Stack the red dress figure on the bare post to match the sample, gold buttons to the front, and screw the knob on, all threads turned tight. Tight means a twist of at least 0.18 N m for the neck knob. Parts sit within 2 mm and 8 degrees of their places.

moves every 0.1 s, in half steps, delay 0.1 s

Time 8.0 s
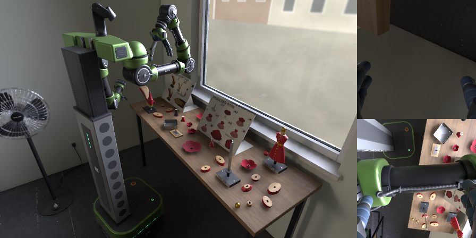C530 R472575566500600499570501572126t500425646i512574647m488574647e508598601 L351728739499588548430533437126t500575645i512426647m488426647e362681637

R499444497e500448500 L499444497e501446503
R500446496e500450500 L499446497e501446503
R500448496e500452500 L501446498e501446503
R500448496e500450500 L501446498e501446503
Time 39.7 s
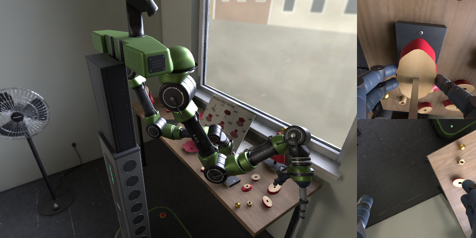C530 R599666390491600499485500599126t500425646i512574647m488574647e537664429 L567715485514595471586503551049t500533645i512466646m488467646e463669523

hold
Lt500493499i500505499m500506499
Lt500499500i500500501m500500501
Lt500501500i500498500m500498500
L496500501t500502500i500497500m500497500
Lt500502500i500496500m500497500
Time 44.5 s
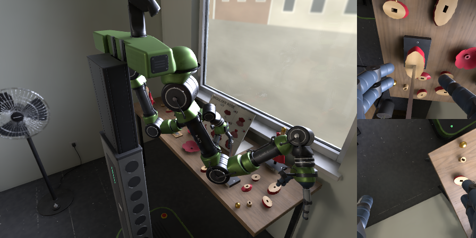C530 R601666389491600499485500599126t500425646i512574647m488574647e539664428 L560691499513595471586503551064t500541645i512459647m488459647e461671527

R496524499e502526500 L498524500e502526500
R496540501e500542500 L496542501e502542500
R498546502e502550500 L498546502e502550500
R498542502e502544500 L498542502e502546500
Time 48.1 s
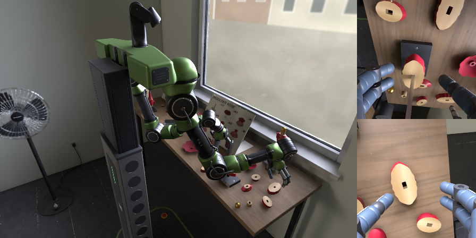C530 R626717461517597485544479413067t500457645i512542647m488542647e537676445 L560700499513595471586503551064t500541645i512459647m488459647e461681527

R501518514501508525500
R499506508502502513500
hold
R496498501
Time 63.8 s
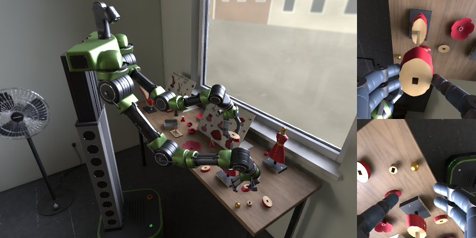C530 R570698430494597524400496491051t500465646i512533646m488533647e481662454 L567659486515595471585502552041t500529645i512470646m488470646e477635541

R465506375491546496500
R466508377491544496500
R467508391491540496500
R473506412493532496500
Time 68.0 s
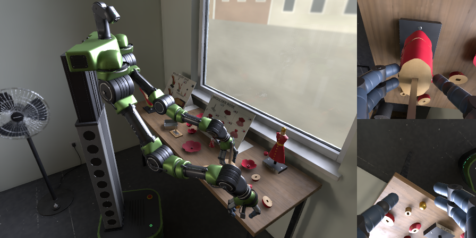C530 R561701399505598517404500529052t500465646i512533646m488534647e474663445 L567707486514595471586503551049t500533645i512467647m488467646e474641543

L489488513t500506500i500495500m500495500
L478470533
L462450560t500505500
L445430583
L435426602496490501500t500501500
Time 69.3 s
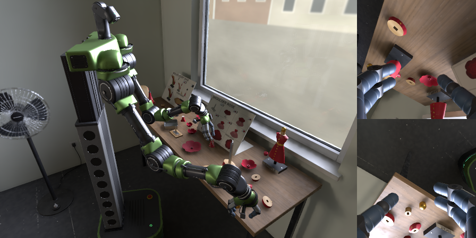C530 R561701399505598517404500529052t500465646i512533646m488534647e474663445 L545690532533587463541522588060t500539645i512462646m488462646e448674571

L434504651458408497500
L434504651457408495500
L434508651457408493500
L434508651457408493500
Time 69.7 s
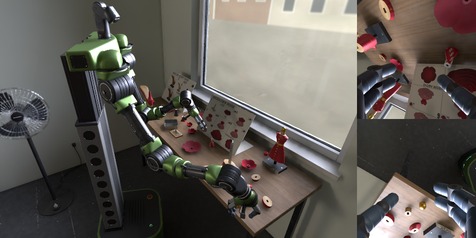C530 R561701399505598517404500529052t500465646i512533646m488534647e474663445 L535690557554577466493545589060t500539645i512462646m488462646e433681583

L435508649456408491500
L435506647456408489500
L436506645456410489500
L437506640456410489500
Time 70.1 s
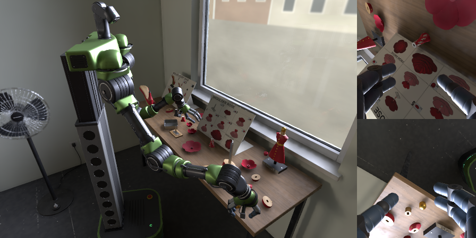C530 R561701399505598517404500529052t500465646i512533646m488534647e474663445 L525691583572566481454567559060t500539645i512462646m488462646e417684589

L439506640456410491500
L441504637454410491500
L442504635454410489500
L444504634454410489500
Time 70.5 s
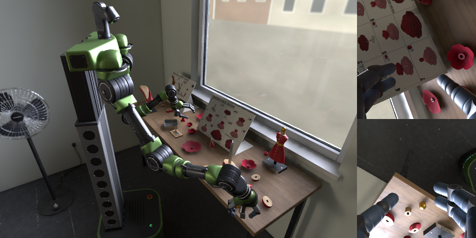C530 R561701399505598517404500529052t500465646i512533646m488534647e474663445 L516692608580560505439579510060t500539645i512462646m488462646e407684589

L444504632453410487500
L444504632453410487500
L444502632451410488500
L444502632451412486500
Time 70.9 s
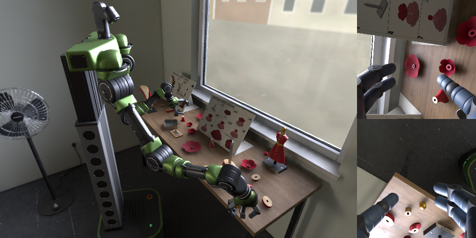C530 R561701399505598517404500529052t500465646i512533646m488534647e474663445 L507693631574560529453578458060t500539645i512462646m488462646e405684587

L444502632451412486500
L444506632449412486500
L444506634447414487500
L444508634446416489500
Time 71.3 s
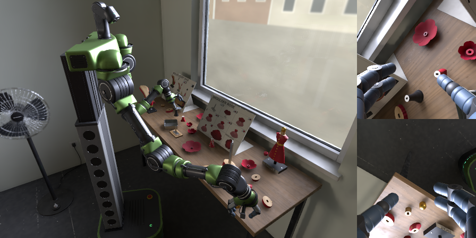C530 R561701399505598517404500529052t500465646i512533646m488534647e474663445 L498693654559567545491561421060t500539645i512462646m488462646e411684590

L442510635444416492500
L442516633441418495500
L441524631438418500500
L442534625437422506500
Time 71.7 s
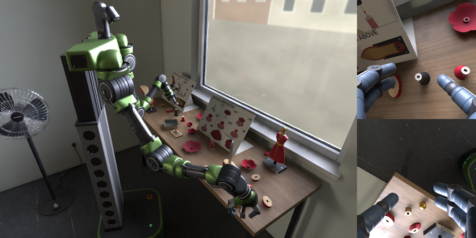C530 R561701399505598517404500529052t500465646i512533646m488534647e474663445 L489695677540580545536532412060t500539645i512462646m488462646e419683602

L443550616440428516500
L450566600445442527500
L459582575454462539500
L471586549465482546500
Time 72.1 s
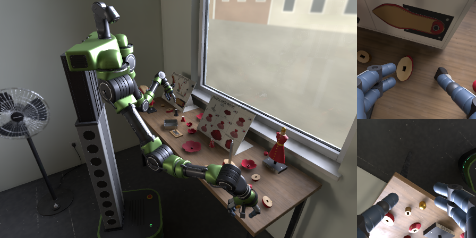C530 R561700399505598517404500529052t500465646i512533646m488534647e474663445 L480704697517595525569507428060t500539645i512462646m488462646e425677622

L482580525475500546500
L488560511484508535500
L494534502
L496512499498504509500
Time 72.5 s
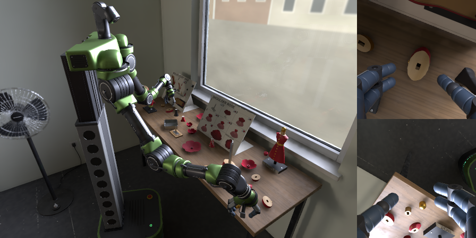C530 R561700399505599516404500529052t500465646i512533646m488534647e474663445 L476718704490599508571513431060t500539645i512462646m488462646e431670634

hold
hold
hold
hold
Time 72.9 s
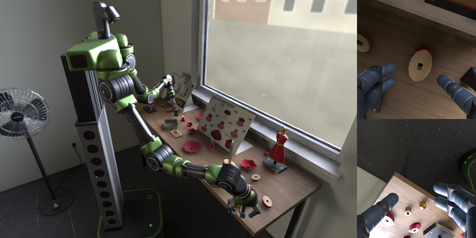C530 R561700399505599516404500529052t500465646i512533646m488534647e474663445 L475720703486599507569515429060t500539645i512462646m488462646e432670635

hold
L499500498
L499500498
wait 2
L500524500491508506500
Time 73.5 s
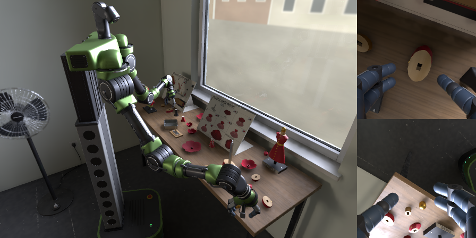C530 R561700399505599516404500529052t500465646i512533646m488534647e474663445 L475720703486599507569515429060t500539645i512462646m488462646e432670635

L502548501482514511500
L502552501473520515500
L501540504469520516500
L501528504467520515500
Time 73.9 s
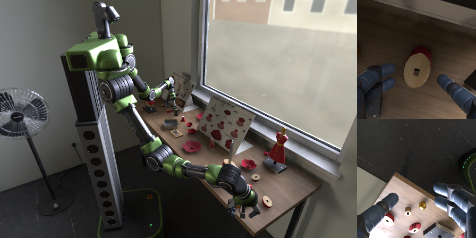C530 R561701399505598517404500529052t500465646i512533646m488534647e474663445 L476727703480598498562511423060t500539645i512462646m488462646e436666640

L501522502468518512500
L498516499480514509500
L497510497489508505500t500496500i500504500m500504500
Lt500488500i500512500m500512500
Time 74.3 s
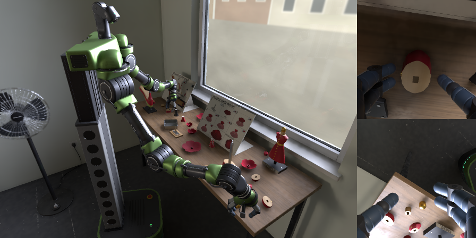C530 R561700399505599516404500529052t500465646i512533646m488534647e474663445 L476731704472595485554503416060t500539645i512462646m488462646e443651653

Li500512500m500512500
L497500497t500488500i500512500m500512500
Lt500498500i500502500m500502500
Lt500494499i500504499m500504499
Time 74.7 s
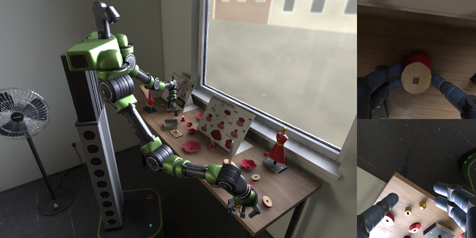C530 R561700399505599516404500529052t500465646i512533646m488534647e474663445 L476731703471595485553502415039t500529646i512472647m488473647e444649655

Lt500489496i500508497m500508497
Lt500487496i500510497m500510497
Lt500486496i500512497m500511497
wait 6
L502490501503490497500
L507480504507482494500
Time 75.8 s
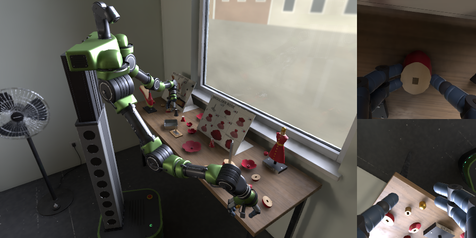C530 R561700399505599516404500529052t500465646i512533646m488534647e474663445 L476731703471595485553503415037t500527645i512473646m488473646e444649655

L517466508514474490500
L523454509519470485500
L530444505524474481500
L535438499528482480500
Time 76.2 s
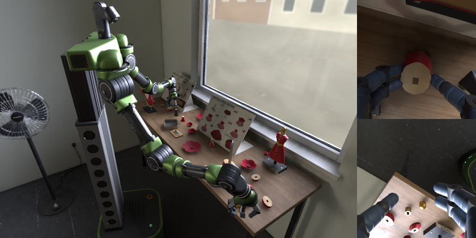C530 R561700399505599516404500529052t500465646i512533646m488534647e474663445 L479726705479597489566505425037t500527645i512473646m488473646e441656649

L543434491534496479500
L549432483542508479500
L556428471548526479500
L560426460555540480500
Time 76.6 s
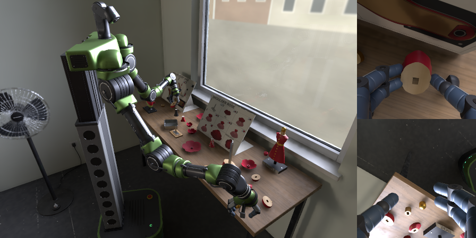C530 R561700399505599516404500529052t500465646i512533646m488534647e474663445 L487715704492599509568512428037t500527645i512473646m488473646e437666639

L564426444559556482500
L565430431561566486500
L563436417560574491500
L561444408558578493500
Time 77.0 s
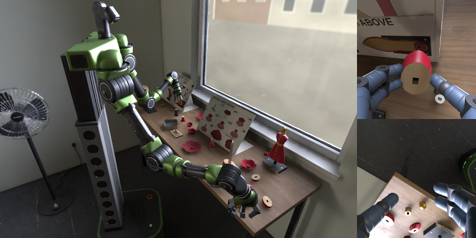C530 R561700399505599516404500529052t500465646i512533646m488534647e474663445 L498702695511590542544533417037t500527645i512473646m488473646e435674624

L558450398555582496500
L556454390553584499500
L555458385550584503500
L554462381549584506500
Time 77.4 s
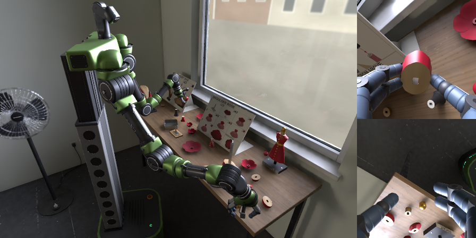C530 R561701399505599516404500529052t500465646i512533646m488534647e474663445 L509693677538573557505560420037t500527645i512473646m488473646e430680609

L553464377548584508500
L552466373548586508500
L551466369546586511500
L548466368547586513500
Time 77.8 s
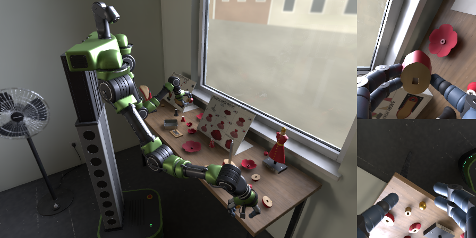C530 R561701399505599517404500529052t500465646i512533646m488534647e474663445 L518687656563559551468579447037t500527645i512473646m488473646e425682599

L548466366547586513500
L547468364547586513500
L547468362545584513500
L547468362545584513500
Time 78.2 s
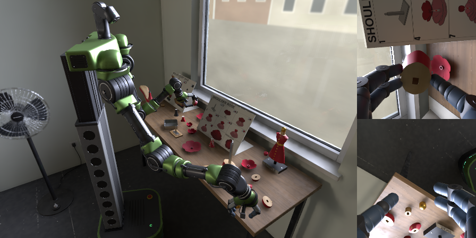C530 R561701399505598517404500529052t500465646i512533646m488534647e474663445 L527681632580553530447584493037t500527645i512473646m488473646e422683594

L547466362545582513500
L545466362545580513500
L544464360544578511500
L544466360542578512500
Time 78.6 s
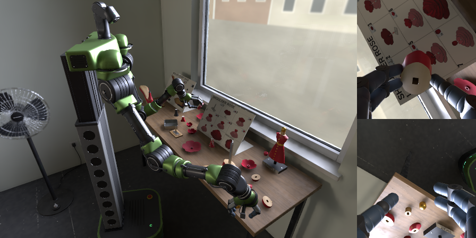C530 R561701399505599517404500529052t500465646i512533646m488534647e474663445 L535676607584554505449576541037t500527645i512473646m488473646e426683592

L544464358540576512500
L544466358540574512500
L544464358538572513500
L542466359537570513500
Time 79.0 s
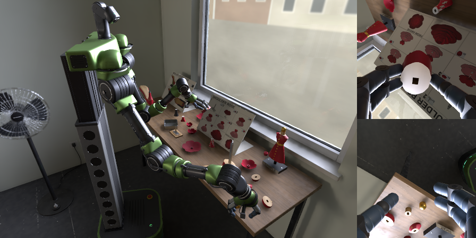C530 R561701399505599517404500529052t500465646i512533646m488534647e474663445 L542670582577562483471558576037t500527645i512473646m488473646e436680587

L541464357537570513500
L541466357535568514500
L541466355535568514500
L541466355534566512500
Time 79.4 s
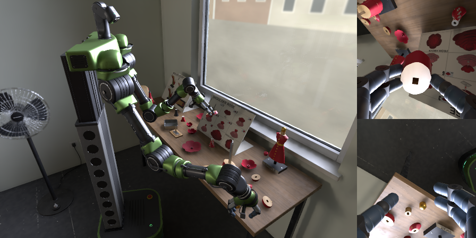C530 R561701399505599516404500529052t500465646i512533646m488534647e474663445 L549665557561573469502538593037t500527645i512473646m488473646e450675579

L541468355534566510500
L540470353532566510500
L542474353531566508500
L542476353529566509500
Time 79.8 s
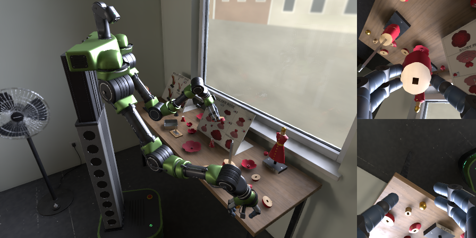C530 R561701399505599516404500529052t500465646i512533646m488534647e474663445 L555660531543583464536520591037t500527645i512473646m488473646e462665566

L540482353529566507500
L540486353526564506500
L539494356524560504500
L535500365521556503500
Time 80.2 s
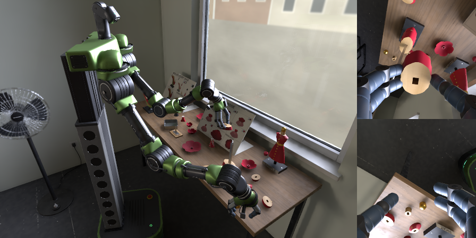C530 R561701399505599516404500529052t500465646i512533646m488534647e474663445 L562658506525591467568508573037t500527645i512473646m488473646e471651553

L529504389515546502500
L522506416511534501500
L512504451504520499500
hold
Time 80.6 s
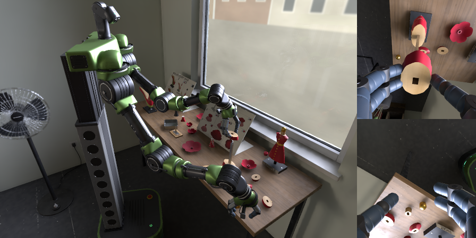C530 R561701399505598517404500529052t500465646i512533646m488534647e474663445 L566659487515595471585503553037t500527645i512473646m488473646e477637542

hold
hold
hold
hold
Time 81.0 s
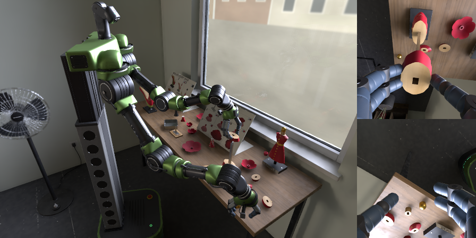C530 R561701399505598517404500529052t500465646i512533646m488534647e473663445 L567659485515594471586502551037t500527645i512473646m488473646e477635541

hold
hold
L497498505
hold
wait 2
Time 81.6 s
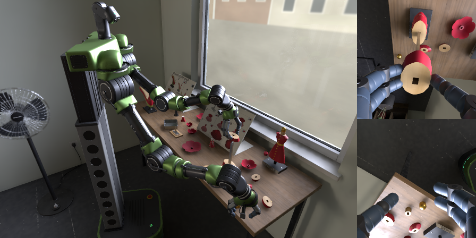C530 R561701399505598517404500529052t500465646i512533646m488534647e474663445 L567659486515594470586502551037t500527645i512473646m488473646e477635541

L497506503
L497514503502500501500
L497524503
L496528501
L496534501
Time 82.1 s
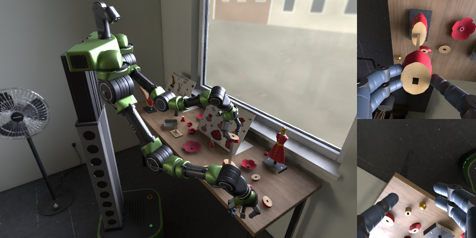C530 R561701399505598517404500529052t500465646i512533646m488534647e474663445 L567662486514595471586503551037t500527645i512473646m488473646e477636541

L496542501
L497568503
L497598503
L497618503
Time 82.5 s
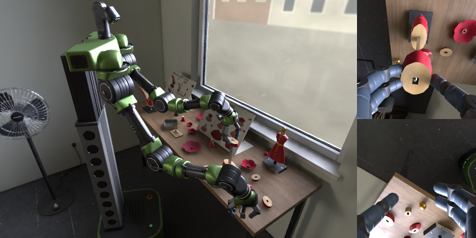C530 R561701399505598517404500529052t500465646i512533646m488534647e474663445 L567669486514595472586503552037t500527645i512473646m488473646e476638542

L497626503
L497628503
L497622503
L497590505
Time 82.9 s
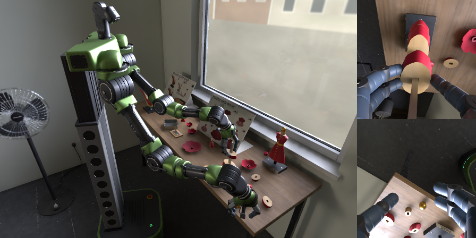C530 R561701399505598517404500529052t500465646i512533646m488534647e474663445 L567690485514595472586503552037t500527645i512473646m488473646e474642544

L497550503
hold
Lm500512497
hold
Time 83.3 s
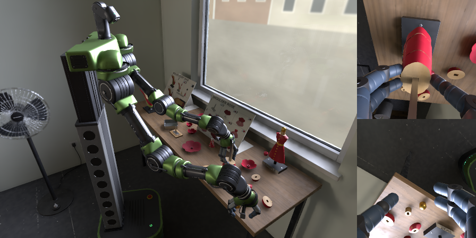C530 R561701399505598517404500529052t500465646i512533646m488534647e474663445 L567702486514595472586503552037t500527645i512473646m488473646e474642544

hold
Lt500494499i500506499m500506499
Lt500501500i500501500m500501500
Lt500501500i500499500m500498500
Lt500502500i500497500m500497500
Lt500503500i500497500m500497500
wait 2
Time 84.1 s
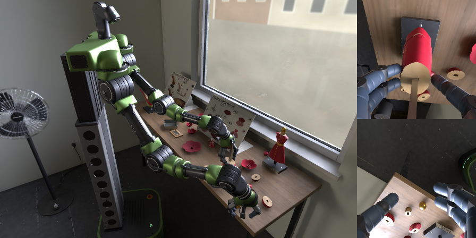C530 R561701399505598517404500529052t500465646i512533646m488534647e474663445 L567702486514595472586503552044t500530645i512470646m488469647e474642544

Lt500502500i500499500m500499500
L489488513t500506500i500495500m500495500
L478472533
L462450561
L444428587
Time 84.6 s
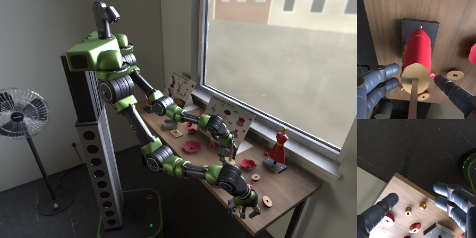C530 R561701399505598517404500529052t500465646i512533646m488534647e474663445 L566701487514595472586502552052t500535645i512466646m488466647e472645545

L438424603501498502500t500498500i500502500m500502500
L439434607503492503500t500493499i500506499m500506499
L448452611505486505500t500498500i500502500m500502500
L452464618506482507500t500500501
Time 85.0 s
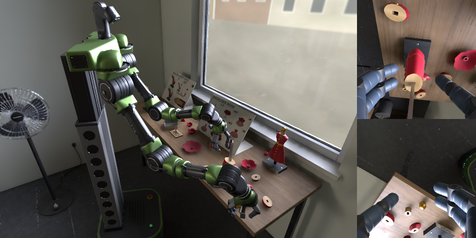C530 R561701399505598517404500529052t500465646i512533646m488534647e474663445 L557689503515595472585502553051t500535645i512466646m488466646e464659555

L456472623508478506500i500498501m500498501
L455476629508476506500
L456478631508476506500i500499500m500499500
L456480633508474506500
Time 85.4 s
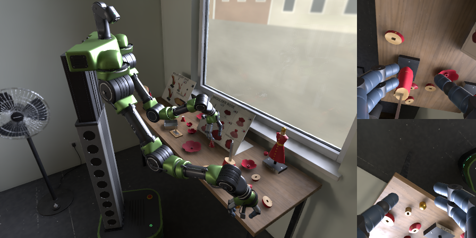C530 R561701399505598517404500529052t500465646i512533646m488534647e474663445 L550684523515596477578502563051t500535646i512466647m488466647e459666563

L456482633508474506500
L458482633508472506500
L458484633508472506500
L459484635508472506500
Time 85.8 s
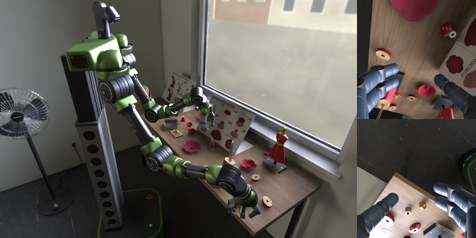C530 R561701399505598517404500529052t500465646i512533646m488534647e474663445 L544681546516597483568502574052t500535646i512466647m488466647e455671571

L460484626507474504500
L466486608505478503500
L475490579505484503500
L484494543
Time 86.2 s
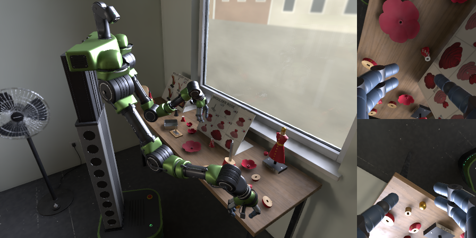C530 R561701399505598517404500529052t500465646i512533646m488534647e474663445 L538678567515598489556501583052t500535646i512466647m488466647e452674578

hold
L497498505
hold
hold
